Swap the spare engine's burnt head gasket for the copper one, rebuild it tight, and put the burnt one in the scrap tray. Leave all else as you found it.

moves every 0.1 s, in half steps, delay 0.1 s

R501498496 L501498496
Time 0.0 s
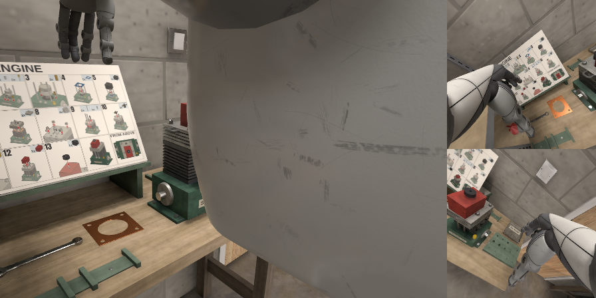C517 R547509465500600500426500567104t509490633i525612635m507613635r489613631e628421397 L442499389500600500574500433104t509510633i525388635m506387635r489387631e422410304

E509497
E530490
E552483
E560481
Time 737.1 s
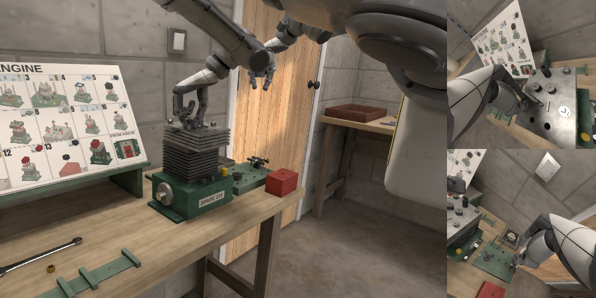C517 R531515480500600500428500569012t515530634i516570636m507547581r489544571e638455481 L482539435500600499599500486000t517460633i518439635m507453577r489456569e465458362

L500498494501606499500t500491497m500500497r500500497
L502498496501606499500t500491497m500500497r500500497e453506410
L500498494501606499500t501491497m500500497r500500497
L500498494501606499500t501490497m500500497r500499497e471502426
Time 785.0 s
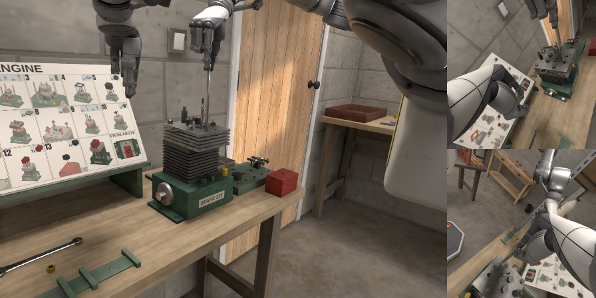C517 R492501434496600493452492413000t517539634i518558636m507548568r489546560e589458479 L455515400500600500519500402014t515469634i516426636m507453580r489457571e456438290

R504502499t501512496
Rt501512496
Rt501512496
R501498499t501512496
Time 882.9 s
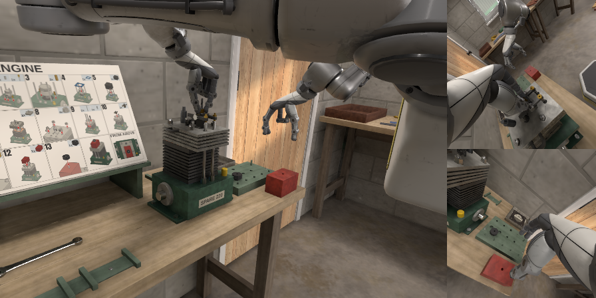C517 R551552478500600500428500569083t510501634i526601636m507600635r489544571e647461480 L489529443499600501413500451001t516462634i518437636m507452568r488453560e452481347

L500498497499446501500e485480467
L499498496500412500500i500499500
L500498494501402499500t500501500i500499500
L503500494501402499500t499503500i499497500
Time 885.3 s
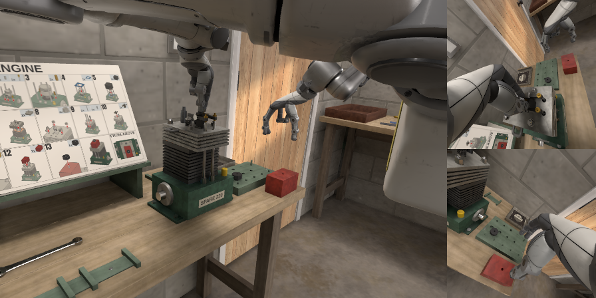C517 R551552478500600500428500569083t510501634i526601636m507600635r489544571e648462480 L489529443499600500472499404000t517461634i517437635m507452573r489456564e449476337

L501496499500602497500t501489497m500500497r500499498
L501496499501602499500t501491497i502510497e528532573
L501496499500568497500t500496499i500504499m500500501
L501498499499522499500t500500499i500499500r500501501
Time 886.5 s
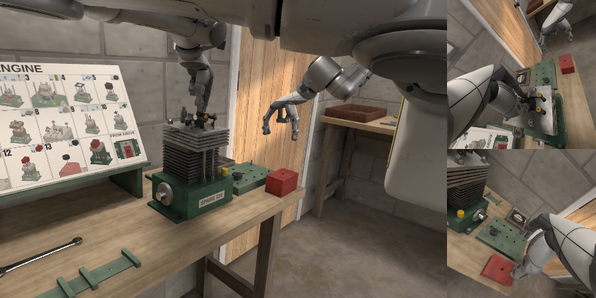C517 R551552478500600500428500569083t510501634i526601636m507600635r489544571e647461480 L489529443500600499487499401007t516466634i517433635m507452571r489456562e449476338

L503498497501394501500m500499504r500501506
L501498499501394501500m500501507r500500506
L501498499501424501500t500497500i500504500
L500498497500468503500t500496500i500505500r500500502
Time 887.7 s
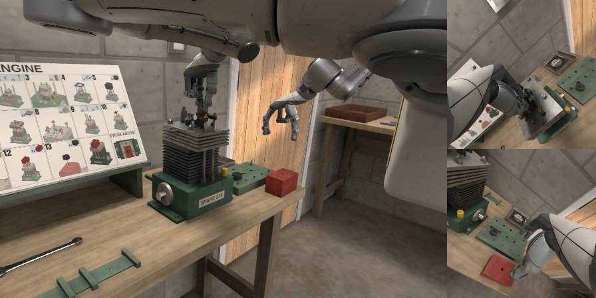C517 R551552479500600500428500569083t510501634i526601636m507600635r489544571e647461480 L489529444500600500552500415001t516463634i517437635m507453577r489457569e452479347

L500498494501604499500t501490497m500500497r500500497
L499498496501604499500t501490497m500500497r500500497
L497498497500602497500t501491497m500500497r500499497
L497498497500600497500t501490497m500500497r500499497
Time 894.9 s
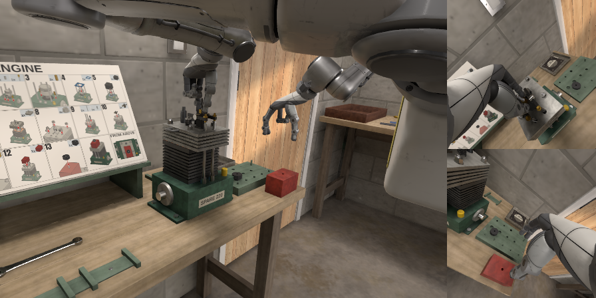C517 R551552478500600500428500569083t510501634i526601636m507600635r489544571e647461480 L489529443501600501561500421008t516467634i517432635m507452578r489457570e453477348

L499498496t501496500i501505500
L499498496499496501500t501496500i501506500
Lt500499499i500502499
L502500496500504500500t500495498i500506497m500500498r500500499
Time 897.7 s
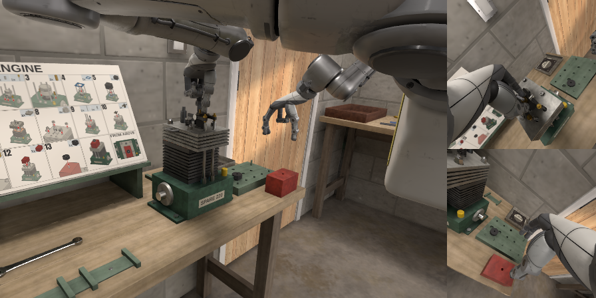C517 R551552478500600500428500569083t510501634i526601636m507600635r489544571e647461481 L489529443501600500552499414008t516466634i517432635m507452573r489456567e452477346

hold
L499498496500496503500t500497500i500505500
Lt501497501i499500500
Lt500498500i501503499
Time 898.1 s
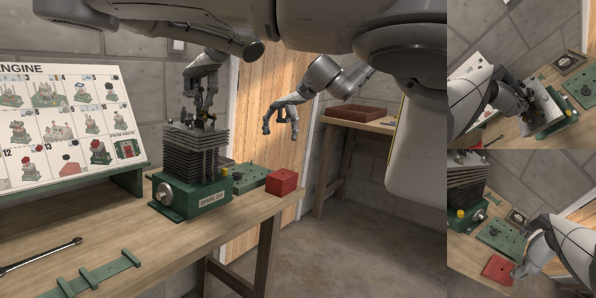C517 R551552478500600500428500569083t510501634i526601636m507600635r489544571e647461481 L489529443500600501571500430002t516463634i517435636m507453580r489456571e455477351

L501500499500514500500t500494498i501508497m500500498r500500498
L500500497500552500500t501491496i502512496m500500496r500500497e481498460
Re493500501 L500498497500586500500t501491496r500500497
L500496494500602500500t501490497i502511497m500500497r500500497
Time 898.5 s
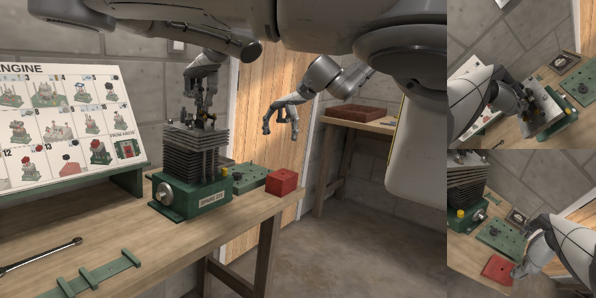C517 R551552479500600500428500569083t510501634i526601636m507600635r489544571e647461480 L489529444500600500559500419001t517462634i517437635m507453578r489456569e453477348

L500498494500606500500t501490497m500500497r500500497
L499498496501604499500t501490497m500500497r500500497
L500498497500600497500t501491497m500500497r500500497
L499498499500598497500t501491497m500500497r500499497
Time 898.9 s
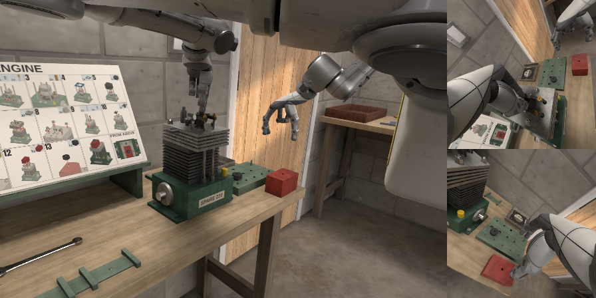C517 R551552478500600500428500569083t510501634i526601636m507600635r489544571e647461481 L489529443499600499488499401000t517461634i517436636m507453574r489456565e449474338

L499498499501596499500t500491497m500500497r500499497
L500498497500600497500t500490497m500500497
L500498497500600497500t500489497m500500497r500499498
L503496497500572497500t500490497m500499497
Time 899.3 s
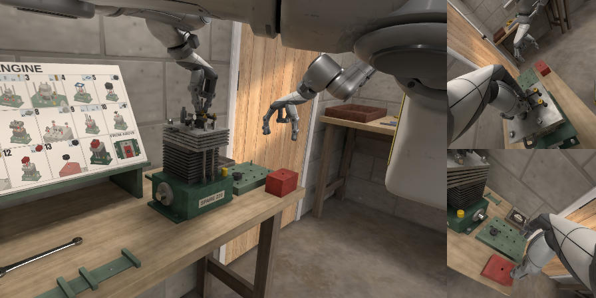C517 R551552478500600500428500569083t510501634i526601636m507600635r489544571e647461481 L489529443499600500426499432001t517462634i518437635m507453570r489455562e451476343

L503496497499532499500t501490497r500498499
hold
Lt501489497
hold
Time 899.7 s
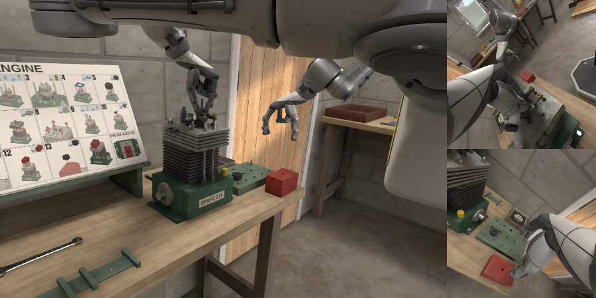C517 R551552478500600500428500569083t510501634i526601636m507600635r489544571e647461481 L489529443500600501409500459001t516462634i518438635m507451568r489453560e453480349

L500498497
Lt501493498i501506498
L500498497500496500500t500499500i500501500
L500498497500476500500t500501500i500499500
L500498497500440500500
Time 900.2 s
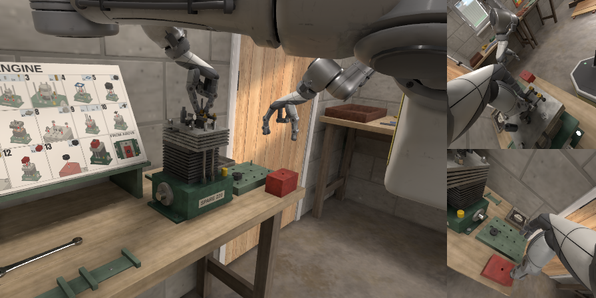C517 R551552478500600500428500569083t510501634i526601636m507600635r489544571e647461481 L489529444500600500409500458002t516463634i518437636m507451568r489453560e453480349

L499498496501410501500t500500499i500499500e478458441
L500498494501402501500t500501500i500499500
L503498494503404500500t499503500i499497500e490476466
L503500497504404499500i499497499e491526481
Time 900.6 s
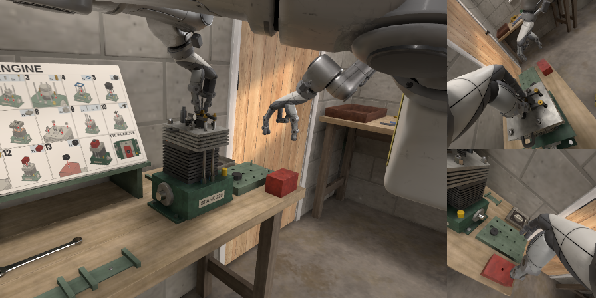C517 R551552478500600500428500569083t510501634i526601636m507600635r489544571e647461481 L489529443499600499445499416005t516464634i518435636m507452568r489453560e450472340

L500500497504400499500t500501500
L500500497503396500500i500499500m500500502r500502504
L501498499501394501500m500501508r500501505
L501498499501394501500m500501506r500501506
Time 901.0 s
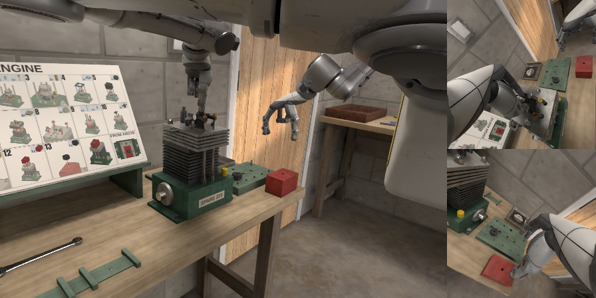C517 R551552478500600500428500569083t510501634i526601636m507600635r489544571e647461481 L489529443501600500514500401008t516466634i517432635m507452568r489454561e449476339

L501498499501402501500t500499500m500501510r500502508
L501498499500442503500t501496500i500504500r500502506e523494547
Li500505500
Lt501496500i500505500
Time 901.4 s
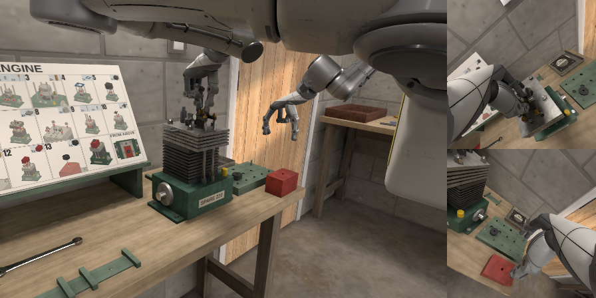C517 R551552479500600500428500569083t510501634i526601636m507600635r489544571e647461481 L489529444501600501570500428005t516465634i517433635m507453579r489456571e454478351

L500496494499496501500t501496500i500501500
L500498494499498501500t500498499i500504499m500500499
L500498497500512500500t500494498i501509497m500500497r500500498
L500500497500548500500t500490496i502513495m500500496r500500497
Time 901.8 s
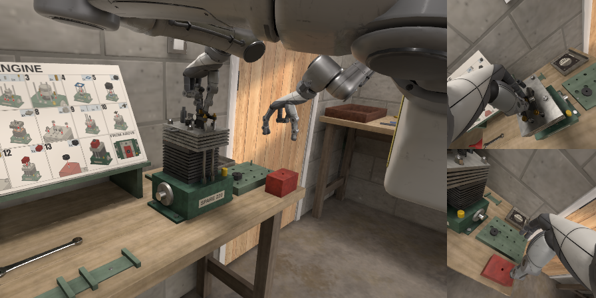C517 R551552478500600500428500569083t510501634i526601636m507600635r489544571e647461480 L489529443500600500571500430002t516462634i517435636m507453580r489457571e455477352

L499498496500584500500t500490497i502512496m500500496r500500497
L500498494500602500500t501491497m500500497r500500497e472498436
L500498494501604499500t501491497m500500497r500500497
L499498496501602499500t500491497m500500497r500500497
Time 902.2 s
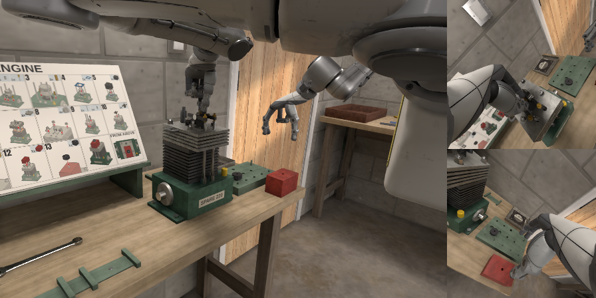C517 R551552478500600500428500569083t510501634i526601636m507600635r489544571e647461481 L489529443499600499528499404001t517461634i517436635m507453576r489456568e450477342

L497498497501602499500t500491497m500500497r500500497
L493498498501598499500t500491497m500500497r500499497
L494498500501596499500t500491497m500500497r500499497
L497498500500598497500t500491497m500500497
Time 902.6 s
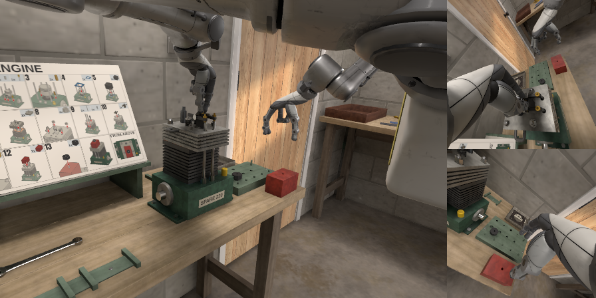C517 R551552478500600500428500569083t510501634i526601636m507600635r489544571e647461481 L489529443498600500456499410000t517461634i517437635m507453572r489456564e449474338

L500498497500602497500t500492498i501509497r500499498
L500496497500574497500t500496499i501505499m499500500r500499500
L501498499499528499500t500499500i500501500m500500502r500500501
L501498499497472500500t500500499i500499500
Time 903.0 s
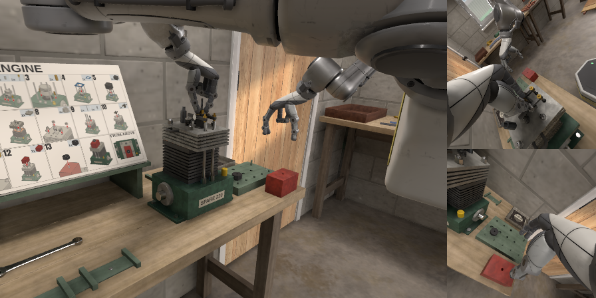C517 R551552478500600500428500569083t510501634i526601636m507600635r489544571e647461481 L489529443500600501411500455002t516463634i517437635m507453569r489455561e453480348

L500498497500426500500r500501501e480470453
L499498496501404501500t500500499i500499499
L500498494501402499500t500501500i500498500
L503498494501404499500e489502471
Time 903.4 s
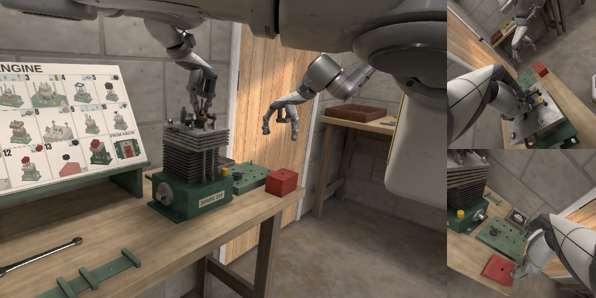C517 R551552478500600500428500569083t510501634i526601636m507600635r489544571e647460481 L489529444499600499437499423004t516464633i517435635m507453571r489456563e450474341

L504498496503402500500t500501500i499498500
L503500497503398500500m500500502r500501504
L501500499503396500500t500501501r500501506
L501498499501396501500m499500502r500501506
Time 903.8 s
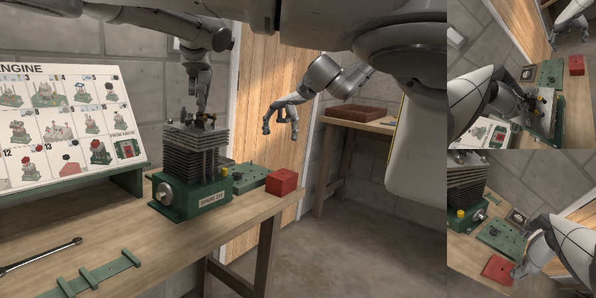C517 R551552478500600500428500569083t510501634i526601636m507600635r489544571e647461481 L489529443500600499503499400006t516465633i517433635m507453572r489456564e449475338

L503498500501394501500m499500502r500500504
L501496499501416501500t500498500i500503500m499500507r500500503
L501498499500460503500t501495500i501504500
Lt501495500i501505500
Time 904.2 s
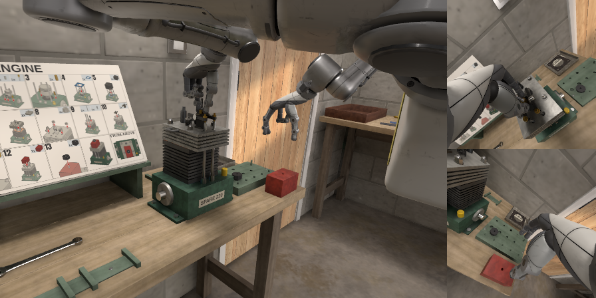C517 R551552479500600500428500569083t510501634i526601636m507600635r489544571e647461481 L489529444501600501567500426007t516466634i516433635m507453576r489457571e454477350

L500498494500496503500t501495500i501505500
Lt500499500i500501500
L500498497499502501500t500495498i500505498m500500499r500500499
L500498497500524500500t501491497i501510497m500500496r500500497
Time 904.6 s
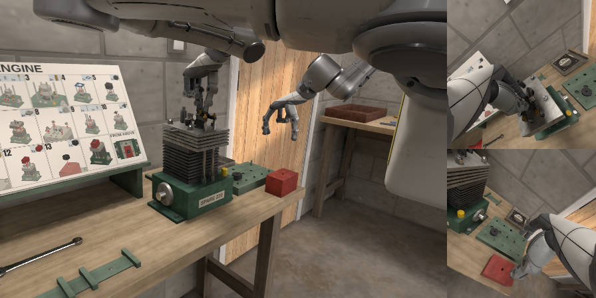C517 R551552478500600500428500569083t510501634i526601636m507600635r489544571e647461481 L489529443500600501571501430002t516462635i517435636m506453580r489457571e455477352

L500498497500562500500t501488496i502511496
L499498496500592500500t501489496m500500497r500500497e471498434
L499498496500604500500t501488496i502511496m500500497r500500497
L499496496501604499500t501489497m500500497r500500497
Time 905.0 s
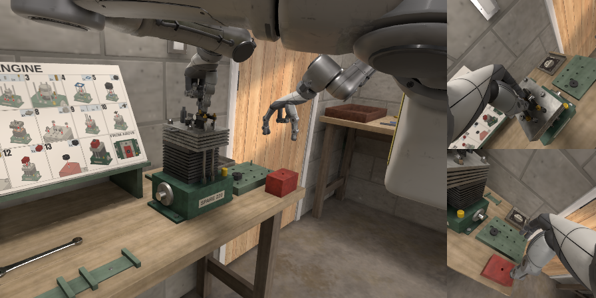C517 R551552478500600500428500569083t510501634i526601636m507600635r489544571e647461481 L489529443499600499539500408000t517461634i518437635m506452576r489457568e451477344

L500496497500602497500t501490497m500500497r500500497
L496498498501600499500t501490497i502513496m500500497r500499497
L493498498501598499500t501489497i501510497m500500497r500499497
L493496501500598497500t501489497m500500497
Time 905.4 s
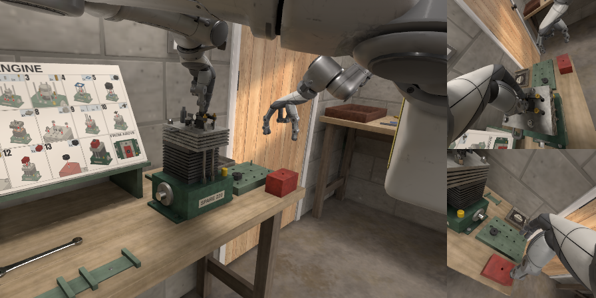C517 R551552478500600500428500569083t510501634i526601636m507600635r489544571e647461480 L490529443499600499466499406000t517461634i518439635m507452572r489457564e449474338

L494498503500600497500t501489497m500500497r500499498
L499498501500594497500t501488496m500499497
L501496499500560497500t501489496r500499499e521518549
Lt501488496r499498499
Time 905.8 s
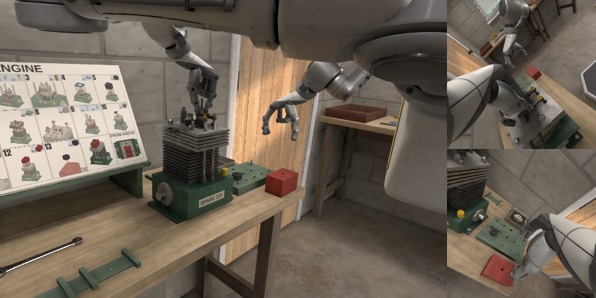C517 R551552478500600500428500569083t510501634i526601636m507600635r489544571e647461480 L489529443499600501413500450001t517461634i517437636m507452569r489455561e452480347

L502498496t501488496
Lt501488496i502512496
Lt500491497i501508497
L501498499500498500500t500497499i500502499
